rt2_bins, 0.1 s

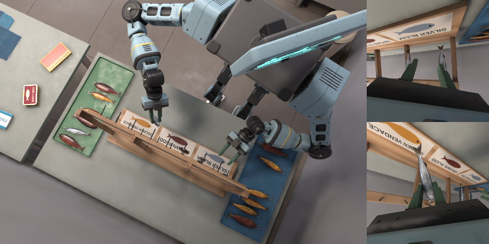R 467 -221 162, 58 40 -71, -75 61 -27, 25. L 418 140 111, 90 -9 -42, 22 94 27, 50. Base. Camera 601 25 1447, -15 -11 -98, -59 81 0

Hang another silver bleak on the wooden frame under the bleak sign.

0 127 146 134 138 121 121 202 127 140 126 135 139 118 139 128 128 128
